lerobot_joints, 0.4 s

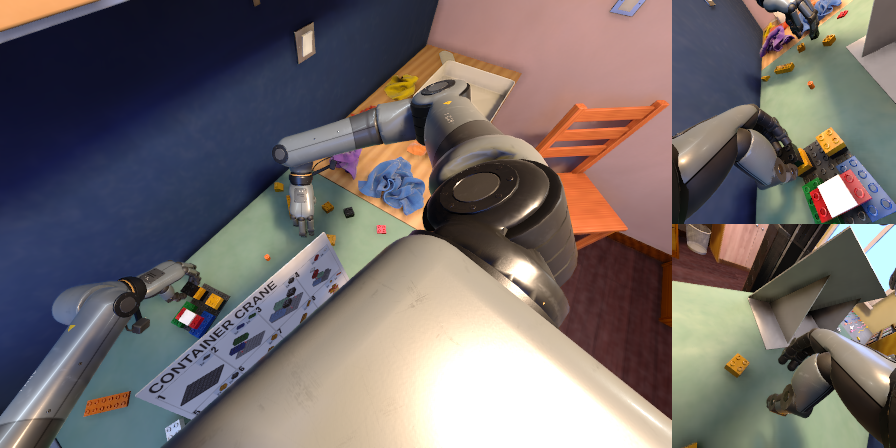R joints 50 62 -75 91 114 -73 -109, 445 -239 91, 0 0 -100, -72 69 1, 49, tips 17 14 124, 27 80 125, 6 80 125, -13 40 66. L joints 22 49 -48 103 64 -47 -25, 508 133 81, -1 1 -100, -42 91 1, 27, tips 16 -23 123, 25 -67 124, 6 -67 124, -13 -42 57. Torso joints 779. Base. Camera 101 -45 737, 38 -34 -86, -66 -75 0
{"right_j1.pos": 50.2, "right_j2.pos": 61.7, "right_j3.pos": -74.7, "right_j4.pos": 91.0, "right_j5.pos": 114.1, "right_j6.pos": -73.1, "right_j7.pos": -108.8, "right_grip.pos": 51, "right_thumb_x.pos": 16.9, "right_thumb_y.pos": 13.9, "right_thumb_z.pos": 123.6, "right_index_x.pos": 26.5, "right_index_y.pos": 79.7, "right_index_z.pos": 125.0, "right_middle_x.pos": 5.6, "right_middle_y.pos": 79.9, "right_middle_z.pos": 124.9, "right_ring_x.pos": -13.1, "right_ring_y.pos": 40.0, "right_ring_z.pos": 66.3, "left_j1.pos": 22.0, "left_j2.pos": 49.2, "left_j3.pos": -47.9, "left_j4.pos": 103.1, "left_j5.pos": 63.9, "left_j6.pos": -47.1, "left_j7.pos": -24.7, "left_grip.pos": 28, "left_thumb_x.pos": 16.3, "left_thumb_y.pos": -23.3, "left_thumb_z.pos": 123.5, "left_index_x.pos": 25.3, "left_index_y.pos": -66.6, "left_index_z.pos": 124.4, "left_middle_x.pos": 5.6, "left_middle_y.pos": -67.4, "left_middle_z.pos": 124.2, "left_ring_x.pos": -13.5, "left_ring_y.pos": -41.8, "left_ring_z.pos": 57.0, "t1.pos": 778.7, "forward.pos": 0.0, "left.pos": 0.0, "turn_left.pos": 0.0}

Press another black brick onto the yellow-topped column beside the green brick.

{"right_j1.pos": 50.2, "right_j2.pos": 61.6, "right_j3.pos": -74.7, "right_j4.pos": 91.0, "right_j5.pos": 114.1, "right_j6.pos": -73.1, "right_j7.pos": -108.8, "right_grip.pos": 51, "right_thumb_x.pos": 17.0, "right_thumb_y.pos": 13.6, "right_thumb_z.pos": 123.6, "right_index_x.pos": 26.3, "right_index_y.pos": 80.0, "right_index_z.pos": 125.0, "right_middle_x.pos": 5.6, "right_middle_y.pos": 79.9, "right_middle_z.pos": 124.8, "right_ring_x.pos": -13.1, "right_ring_y.pos": 39.9, "right_ring_z.pos": 66.4, "left_j1.pos": 22.0, "left_j2.pos": 48.9, "left_j3.pos": -48.1, "left_j4.pos": 102.7, "left_j5.pos": 63.7, "left_j6.pos": -46.8, "left_j7.pos": -24.8, "left_grip.pos": 13, "left_thumb_x.pos": 18.3, "left_thumb_y.pos": -37.9, "left_thumb_z.pos": 120.5, "left_index_x.pos": 24.8, "left_index_y.pos": -59.1, "left_index_z.pos": 122.6, "left_middle_x.pos": 5.6, "left_middle_y.pos": -61.0, "left_middle_z.pos": 122.4, "left_ring_x.pos": -13.4, "left_ring_y.pos": -42.3, "left_ring_z.pos": 56.9, "t1.pos": 778.6, "forward.pos": 0.1, "left.pos": 0.0, "turn_left.pos": 0.0}
